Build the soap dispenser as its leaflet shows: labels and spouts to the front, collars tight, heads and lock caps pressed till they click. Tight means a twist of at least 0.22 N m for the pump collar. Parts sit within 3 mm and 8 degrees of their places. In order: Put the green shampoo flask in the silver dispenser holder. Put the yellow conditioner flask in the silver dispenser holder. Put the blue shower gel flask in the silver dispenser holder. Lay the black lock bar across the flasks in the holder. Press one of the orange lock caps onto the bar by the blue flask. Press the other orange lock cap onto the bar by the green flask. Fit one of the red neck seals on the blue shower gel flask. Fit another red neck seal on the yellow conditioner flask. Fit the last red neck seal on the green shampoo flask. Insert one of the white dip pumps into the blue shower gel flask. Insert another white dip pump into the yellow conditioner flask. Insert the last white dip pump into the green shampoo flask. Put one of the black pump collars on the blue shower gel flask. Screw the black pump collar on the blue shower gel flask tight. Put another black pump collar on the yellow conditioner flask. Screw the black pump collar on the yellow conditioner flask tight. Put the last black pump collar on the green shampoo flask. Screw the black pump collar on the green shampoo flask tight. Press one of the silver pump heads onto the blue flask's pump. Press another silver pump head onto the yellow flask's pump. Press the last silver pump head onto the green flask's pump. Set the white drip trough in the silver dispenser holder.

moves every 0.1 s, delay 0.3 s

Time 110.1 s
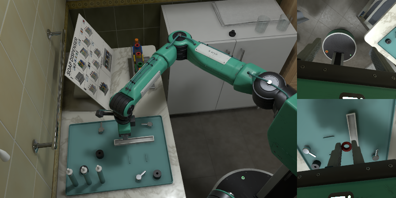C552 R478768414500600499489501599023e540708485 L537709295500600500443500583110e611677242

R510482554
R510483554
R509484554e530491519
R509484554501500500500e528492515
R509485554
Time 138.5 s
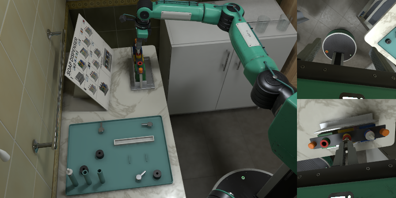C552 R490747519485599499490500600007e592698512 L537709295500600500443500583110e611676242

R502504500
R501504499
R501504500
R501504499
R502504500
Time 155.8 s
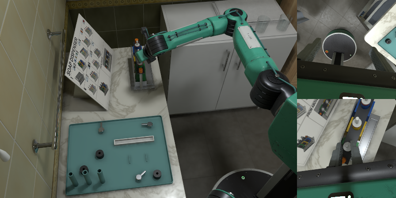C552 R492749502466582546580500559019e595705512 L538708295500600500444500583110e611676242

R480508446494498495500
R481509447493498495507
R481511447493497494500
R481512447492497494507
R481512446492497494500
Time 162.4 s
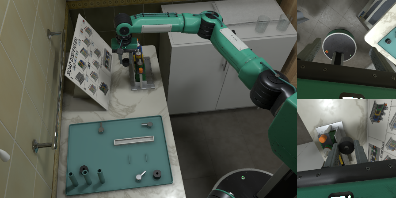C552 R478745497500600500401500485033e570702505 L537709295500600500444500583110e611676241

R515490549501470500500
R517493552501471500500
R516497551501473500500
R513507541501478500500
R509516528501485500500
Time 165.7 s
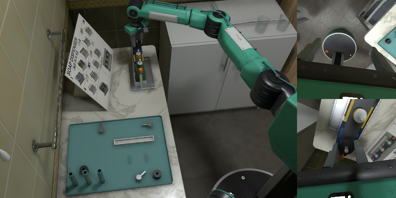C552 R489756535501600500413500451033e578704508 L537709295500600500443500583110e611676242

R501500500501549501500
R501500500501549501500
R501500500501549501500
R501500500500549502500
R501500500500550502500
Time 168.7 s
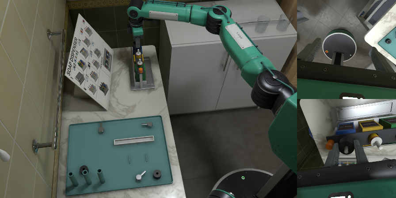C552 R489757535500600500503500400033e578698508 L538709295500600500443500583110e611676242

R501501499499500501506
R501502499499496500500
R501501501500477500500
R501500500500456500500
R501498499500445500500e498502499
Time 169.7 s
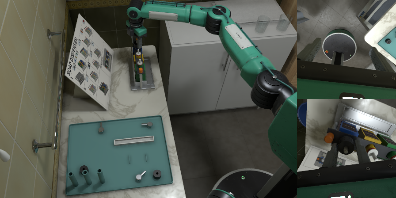C552 R489758535500600499573500432039e578699508 L537709295500600500444500583110e611676241

R502499499501442500500
R502498499501442500500
R501498500500442500500
R501498500500443500500e496505500
R501499500500443500500
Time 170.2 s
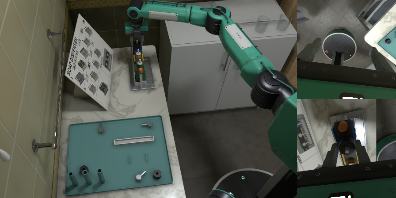C552 R488758535500600500596500529039e579699509 L537709295500600500443500583110e611676241

R502498499500442499500
R502499500501442499500
R501498499501442500500
R501498499500443500500
R502498500500443500500e498504500
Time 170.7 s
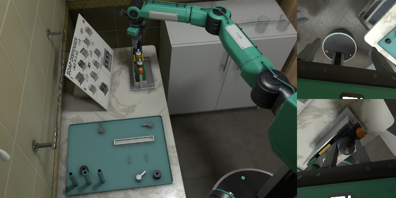C552 R489757535500600499524501597039e578699508 L537709295500600500444500583110e611676241

R502498500500443500500
R501498500501443500500
R501499500501442500500
R501499499500442500500
R502498499500443500500
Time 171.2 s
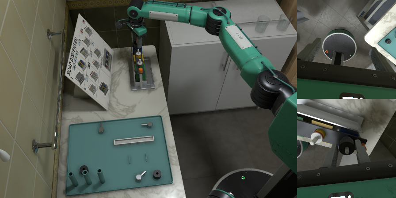C552 R489757535500600499429501570039e578700508 L537709295500600500443500583110e611676241

R502498500500442500500e499501499
R502498500501443500500
R501498500501443500500
R501498499500442500500e497503500
R501498500500447500500
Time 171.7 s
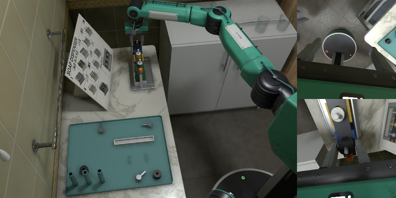C552 R489757535500600499403500474039e578700508 L537709295500600500443500582110e611677241

R501498500500466500500
R502499500500486500500
hold
R502499499500500500483
hold
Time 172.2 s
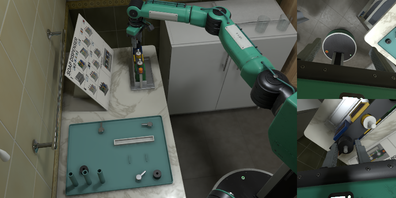C552 R488757535500600499453499412039e578700508 L537709295500600500444500583110e611676241

hold
R501498500
R501498500500504500500
R501499500500523500500
R501499499500544501500
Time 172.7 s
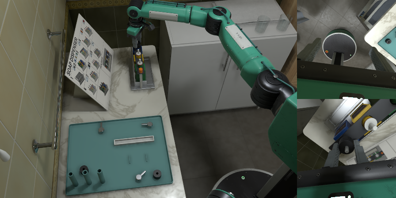C552 R488757535500600499454499411033e578700508 L537709295500600500444500583110e611676241

R501499499500555501500
R501499499500558500500
R501499499500557500500e497502499
R501499499500557501500
R501499499499558501500
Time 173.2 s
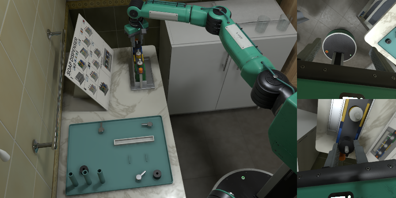C552 R488757535500600500406500465033e578699508 L538709295500600500444500583110e611676241

R501499500499558501500
R501499499499558501500e497503500
R501499499499557501500
R501499499500557501500
R502499500499557500500
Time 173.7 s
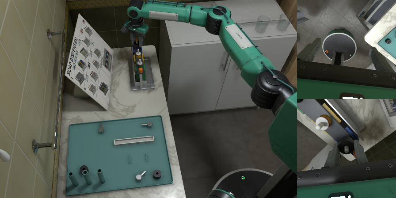C552 R489757535500600500422500563033e578700508 L537709295500600500444500583110e611676241

R501499499499558501500
R501499499499558501500
R501499499499557501500e497503500
R501499499499557501500
R501499499499558501500
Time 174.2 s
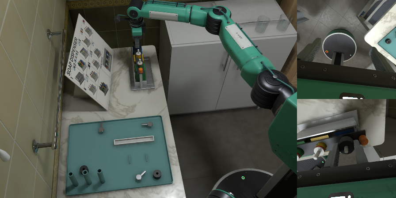C552 R488757535500600500515500599033e578699508 L537709295500600500444500583110e611676241

R501499499499558501500
R501499499499558501500
R501499499499558502500
R501499499499557502500e500502500
R500499499499557502500
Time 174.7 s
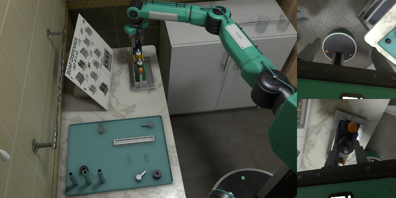C552 R489757535501600500593499538033e578699508 L537709295500600500444500583110e611676241

R500499499500558501500
R501499500500558501500
R501499500500558501500e498503500
R501499500500558501500
R501499500500557501500
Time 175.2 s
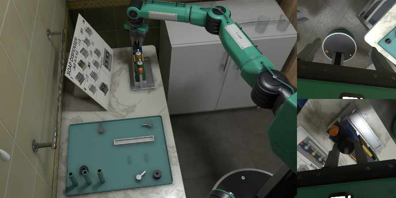C552 R489757535501600499580499440033e578698508 L537709295500600500443500583110e611676241

R501499499500553501500
R501499499501535501500
hold
hold
hold
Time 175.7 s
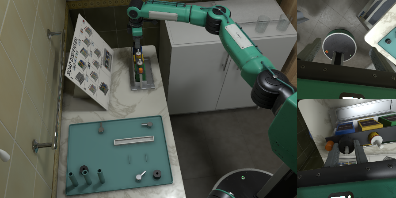C552 R488758535500600499501499400033e578699508 L538709295500600500444500583110e611676241

R501499500500501500514
R501499500500501500506
hold
hold
R502498500500487501500
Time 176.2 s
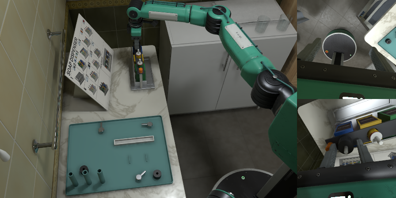C552 R488758535500600500498500400039e578699508 L537709295500600500443500582110e611676241

R502498500500465500500
R502498500500449500500
R501498499500443500500e498502499
R501499499500442500500
R502499500500443500500
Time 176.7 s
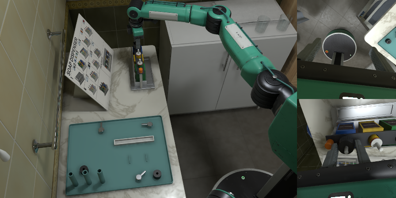C552 R488758535500600499540500408039e578698508 L537709295500600500444500583110e611676241

R502498500500443500500e497504500
R502498500501443500500
R501499499501442500500
R502499500501442499500
R501498500500443499500
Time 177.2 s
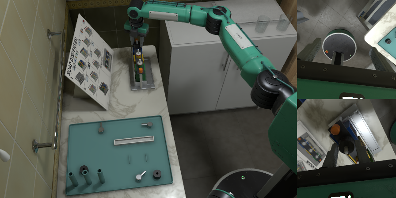C552 R488757535499600499599501487039e579700509 L537708295500600500444500583110e611676241

R501499500500443500500
R501499499500442500500e498502499
R502498499500442500500
R502498500500442499500
R502499500501443500500
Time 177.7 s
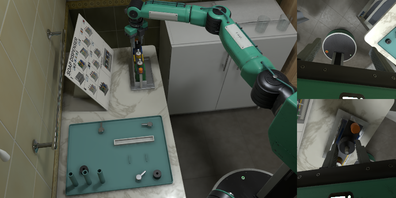C552 R488758535499600500561501579039e578699508 L537709295500600500443500582110e611676241

R501499499501443500500e496503500
R501498500500442500500
R501498500500442500500
R502499500501443500500
R502499499501443500500
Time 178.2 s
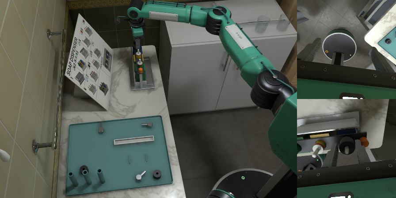C552 R488757535500600499463501593039e578700508 L537708295500600500444500583110e611676241

R502498499500442500500e496503500
R501498500500442500500
R501499500501443500500
R501499500501442500500
R502498499501443500500
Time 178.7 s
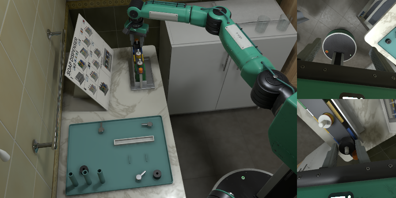C552 R488757535500600499401500516039e578700508 L537709295500600500444500583110e611676241

R502498499500442500500e497503500
R502499500500443500500
R501499500500455500500
R501499500501477500500
hold
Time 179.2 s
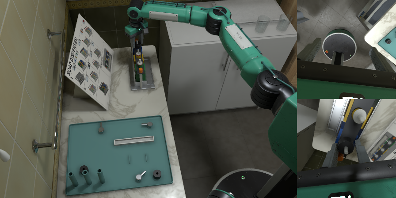C552 R489757535500600499437499423039e578700508 L537709295500600500443500583110e611676241

hold
R502498500500500500483
hold
hold
hold
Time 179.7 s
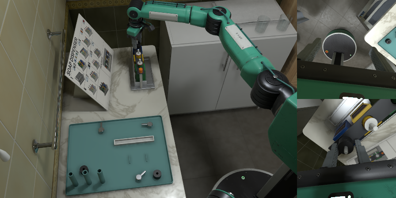C552 R488758535500600500454500411033e578700508 L537709295500600500444500583110e611676241

R501498499500513500500
R501499499500535500500
R501499499500551501500
R502499499499557501500e499502500
R502499499499557501500
R501499499499557500500
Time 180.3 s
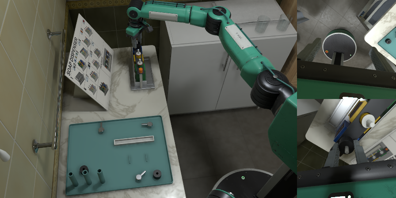C552 R488758535500600500428500430032e578699508 L537709295500600500444500583110e611676241

R501499499499557500500
R501499499499558501500e497503500
R501499499499558501500
R501499499499558501500
R501498499499558501500
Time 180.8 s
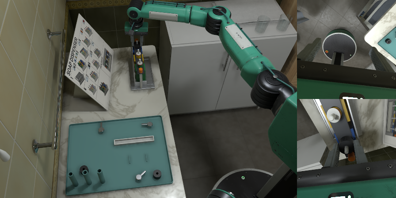C552 R489758535500600500403500526032e578700508 L537709295500600500444500583110e611676241

R500498499499558501500
R500498499500558501500
R501498499500557501500e498503500
R501499499500558502500
R501499500499557502500
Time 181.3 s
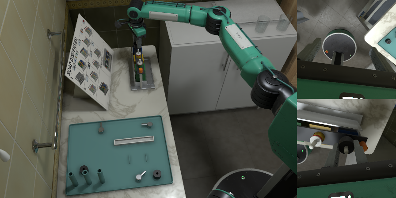C552 R489758535501600500473501596032e578699508 L537709295500600500444500583110e611676241

R501499500499557502500
R500499499500558501500
R500498499500558501500
R501498500500558501500e498503500
R501499500500558502500
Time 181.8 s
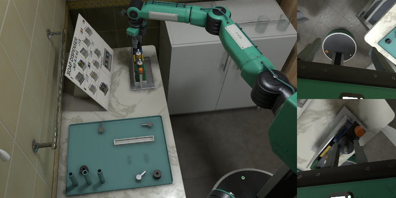C552 R489758535500600499569500572032e578699508 L537709295500600500443500583110e611676241

R501499500500558502500
R501499500500558501500
R501499500500557501500
R501499499501557501500
R501499499501558501500e499502500
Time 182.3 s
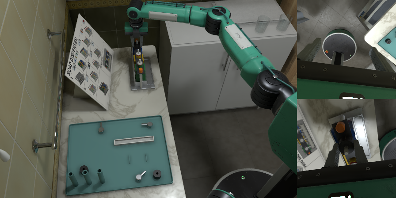C552 R489758535500600499597499476032e578699508 L538709295500600500444500583110e611676241

R501499500500558501500
R501499500500557501500
R501499500500546501500
R502499500500523500500
R502499500500506500500
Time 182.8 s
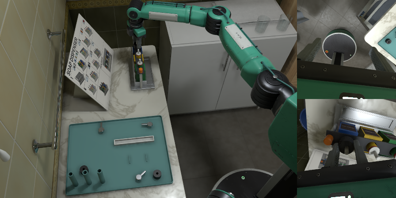C552 R488758535500600499529499404032e578699508 L537709295500600500443500583110e611676241

hold
hold
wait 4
R501499499500500500515
R501499499500500500506
hold
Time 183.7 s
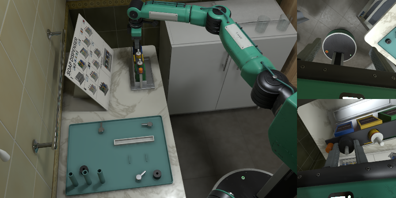C552 R489758535500600499499499400032e578699508 L537709295500600500444500583110e611676241

R502499501
hold
hold
R501498500501489500500
R501498499501468500500
